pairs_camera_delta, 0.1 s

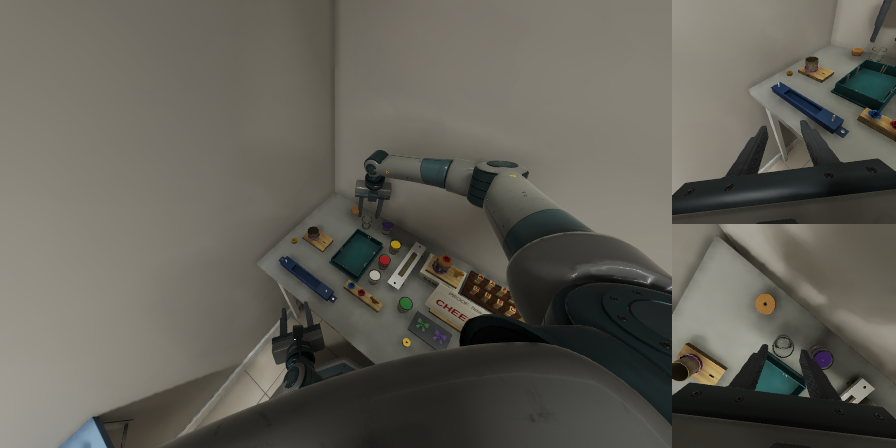R 137 -42 945, 0 61 79, 99 11 -9, 59. L -130 275 718, -23 -26 94, 96 -23 17, 60. Base. Camera 816, 0 -61 -79

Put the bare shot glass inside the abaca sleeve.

R: position x=-1 y=+4 z=+6 | L: position x=+0 y=+0 z=+0 | base forward=+0 left=+0 turn_left=+0.0
